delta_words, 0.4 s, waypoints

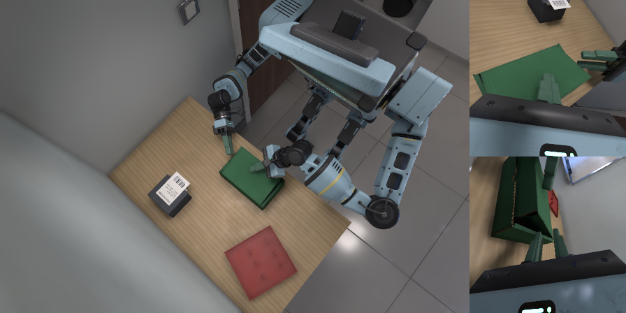R -135 1146 451, 17 28 -94, -20 -93 -32, 21. L -42 1131 372, -74 67 -2, -13 -10 99, 0. Base. Camera 2040, -9 93 35, 99 10 0

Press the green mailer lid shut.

R left 51 down 3 tipaway 8 cw 21 tipright 2 open 9 L right 3 down 21 away 9 tipaway 0 B500500500
